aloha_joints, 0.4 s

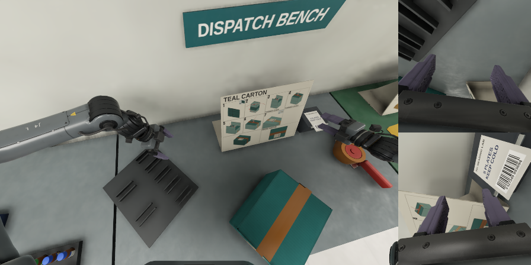R joints -3 59 24 79 -57 12 -62, 542 -583 145, 82 35 -46, -31 -40 -86, 58. L joints 93 51 -102 114 -59 12 58, 430 143 114, -5 -42 -91, 99 -12 0, 94. Torso joints 445. Base. Head 0 64. Camera 222 0 686, 44 0 -90, 0 -100 0
[1.630, 0.894, -1.785, 1.997, -1.038, 0.206, 1.008, 1.00, -0.061, 1.030, 0.412, 1.375, -0.999, 0.204, -1.089, 0.62, 0.445, 0.000, 0.000, 0.000, -0.001, 1.120]

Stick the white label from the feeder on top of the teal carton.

[1.628, 0.893, -1.787, 1.996, -1.036, 0.204, 1.006, 1.00, -0.238, 0.960, 0.608, 1.424, -0.936, 0.210, -0.917, 0.62, 0.446, 0.000, 0.000, 0.000, -0.001, 1.120]
